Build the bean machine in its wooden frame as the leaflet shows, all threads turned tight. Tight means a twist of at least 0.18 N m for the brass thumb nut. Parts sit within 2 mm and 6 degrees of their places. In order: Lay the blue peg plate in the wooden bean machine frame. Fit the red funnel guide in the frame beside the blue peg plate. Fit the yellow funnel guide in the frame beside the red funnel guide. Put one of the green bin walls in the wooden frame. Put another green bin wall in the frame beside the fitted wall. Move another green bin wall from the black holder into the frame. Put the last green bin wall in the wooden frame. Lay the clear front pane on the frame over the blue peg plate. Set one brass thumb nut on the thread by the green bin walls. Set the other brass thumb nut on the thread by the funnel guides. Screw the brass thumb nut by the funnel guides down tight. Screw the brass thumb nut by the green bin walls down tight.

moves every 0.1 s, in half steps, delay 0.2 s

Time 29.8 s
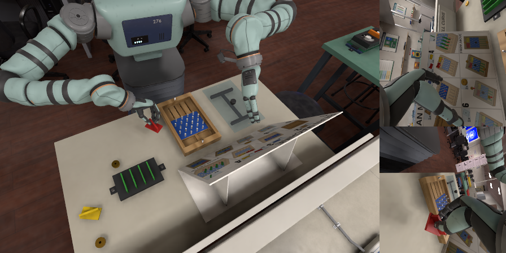C556 R475641352529591470573500568001t513532604i518546605m503546605e377604351 L552606342547588494514500599080t513510603i518411604m503410605e582579424

R560490498497464497500
R560492498498464496500
R560494498498464496500
R560496498497464497500
R559500496497464497500
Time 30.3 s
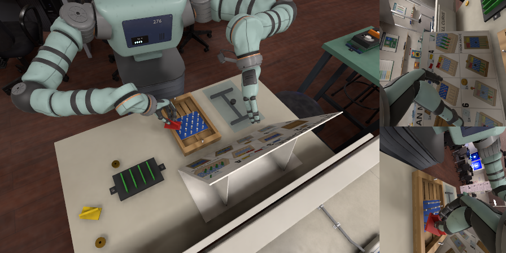C556 R494639351540590482541499591001t513532604i518546605m503546605e398608346 L552606342547588494514500599080t513510603i518411604m503410605e582579424

R559502496497464497500
R557504497497464497500
R557506497495466498500
R551510497495466498500
R542516497497468497500
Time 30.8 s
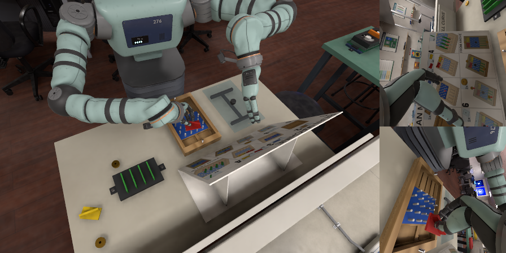C556 R510640350546589495510501599001t513532604i518546605m503546605e423608347 L552606342547588494514500599080t513510603i518411604m503410605e582579424

R530524498497480499500
R517528499
R506522499
R499514503
R496506502
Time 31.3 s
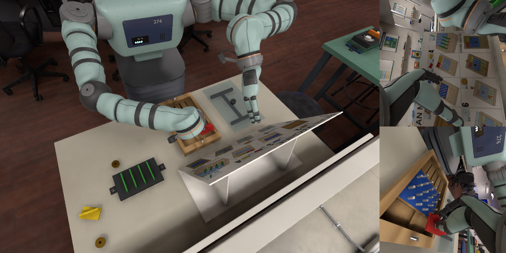C556 R519647350547588502490502600001t513532604i518546605m503546605e436609351 L552606342547588494514500599080t513510603i518411604m503410605e582579424

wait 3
Ri499492497
hold
hold
R497506503496500495500
R497514503492500491500
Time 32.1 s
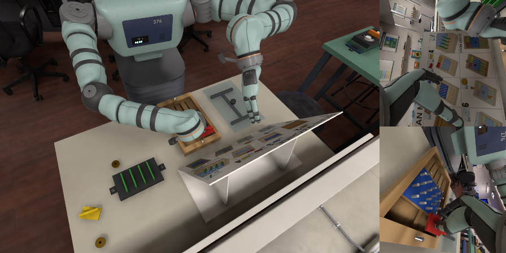C556 R519648350547588502491503600001t513532604i518546605m503546605e436610351 L552606342547588494514500599080t513510603i518411604m503410605e582579424

R499514503494500492500
R500512500498500494500e502506504
R500510500
R499508503
R497506503
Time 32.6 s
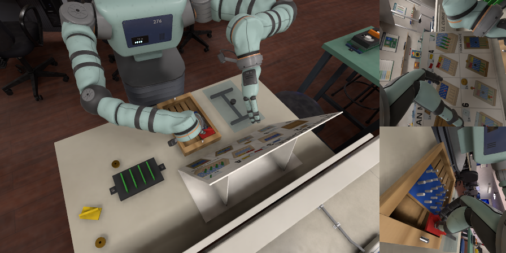C556 R520652349552585498491507599001t513532604i518546605m503546605e434613352 L552606342547588494514500599080t513510603i518411604m503410605e582579424

R494500502
R493498503
R491498504 L496496502
R491498504501500502500
R493498503502500506500
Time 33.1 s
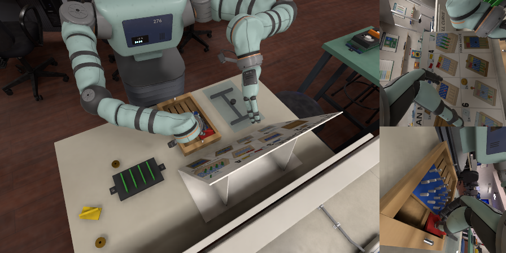C556 R519654350552585498491507599001t513532604i518546605m503546605e432614352 L552606342547588494514500599080t513510603i518411604m503410605e582579424

R496500502507500510500
R499502498508500514500
R501504497508500514500t503511497m500496499
R502502499507500512500
hold
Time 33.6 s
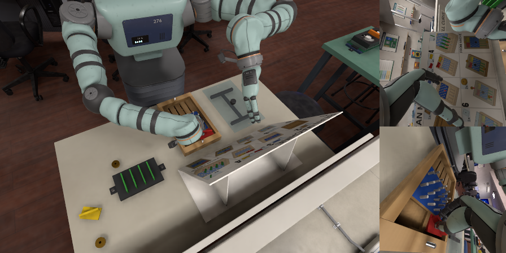C556 R519655350543590503491501600001t512532604i518546605m503546605e438612353 L552606342547588494514500599080t513510603i518411604m503410605e582579424

R498498501
hold
hold
Rt502509497i499494498m501497499 Lt500498501i500502501m500503500
Rt501503499i500498499m500499499 Lt500492501i500508501m500508500
Rt500499500i500501500m500501500 Lt500489501i500511501m500512500
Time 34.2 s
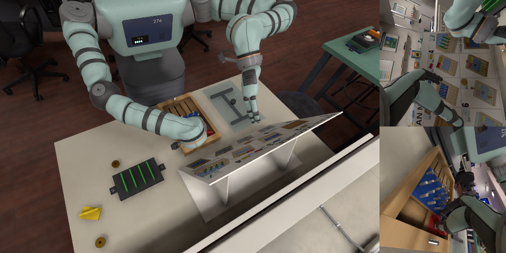C556 R519655349541591505491499600001t513532605i518546605m503546606e440611354 L552606342547588494514500599080t513510603i518411604m503411605e582579424

Rt500499500i500501500 Lt500488500i500512500m500512500
Rt500498500i500502500m500502500 Lt500489500i500511500m500512500
Rt500498500i500502500m500503500 Lt500488500i500511500m500512500
Rt500495500i500506500m500506500 Lt500486500i500512500m500512500
Rt500496500i500506500 Lt500487500i500511500m500512500
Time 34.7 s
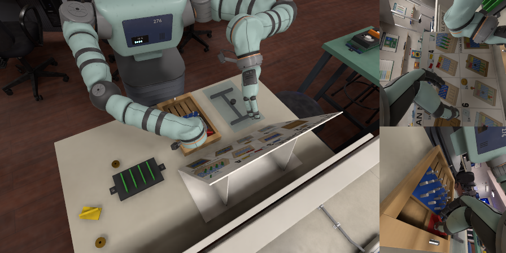C556 R519656349541591505491499600006t512529605i518548605m503548606e440611354 L552606342547588494514500599051t513493605i518429606m504429605e582579424

Lt500489500i500512500m500512500
Ri500501500 Lt500490500i500511500m500511500
Rt501500500 Lt500494500i500506500m500505500
Rm501503500 Lt500496500i500504500m500504500
Lt500500499m500501500
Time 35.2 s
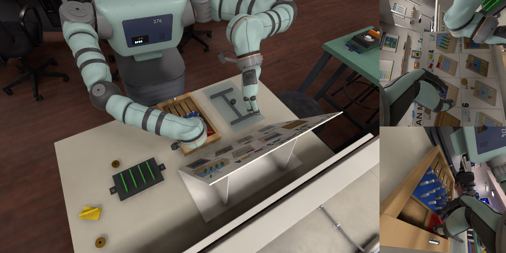C556 R519655349541591505491499600014t513525605i518553605m503551605e440611354 L552606342547588494514500599017t513476605i518446606m504446605e582579424

Lt500494498i500506498m500504499
R497498503 Lt500498500i500501500m500501500
Lt500496499i500503499m500502499
Rm500504502 Lt501492498i500505499m500503499
R497496503 Lt500501500i500498500m500499500
R497494503
